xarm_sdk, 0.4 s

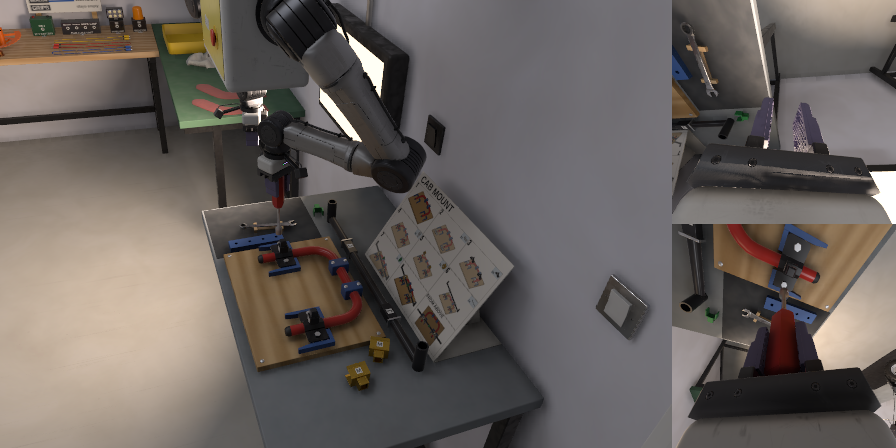R 51 -20 234, 1 1 -100, -85 -52 -1, 29. L 62 321 207, 0 0 -100, 26 96 0, 28. Base. Camera -266 -1189 993, 31 75 -58, 94 -35 6
right.set_servo_cartesian([50.5, -19.6, 233.6, -179.3, 0.0, -58.5])
right.set_gripper_position(263)
left.set_servo_cartesian([61.6, 320.9, 207.0, -179.7, 0.0, 164.8])
left.set_gripper_position(250)
base.move(0.0, 0.0, 0.0)

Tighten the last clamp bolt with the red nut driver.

right.set_servo_cartesian([51.4, -21.1, 234.2, -179.7, -0.2, -39.6])
right.set_gripper_position(0)
left.set_servo_cartesian([62.0, 321.0, 206.8, -179.7, 0.0, 164.8])
base.move(0.1, -0.1, 0.0)
